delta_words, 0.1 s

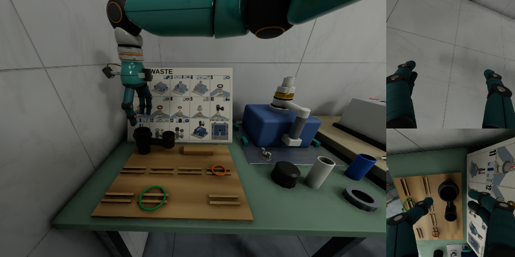R -165 153 369, -6 100 -2, 5 2 100, 67, tips 0 -43 145, 12 41 146, -12 42 147. L -146 -617 117, -77 10 63, 20 97 10, 126, tips 0 75 145, 12 -74 147, -12 -74 147. Base. Head -27 29. Camera 284, 0 48 88, 100 0 0

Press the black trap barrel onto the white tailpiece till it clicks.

R left 1 down 5 near 1 tipaway 0 open 1t500500500i500500500m500500500 L right 1 B500500500
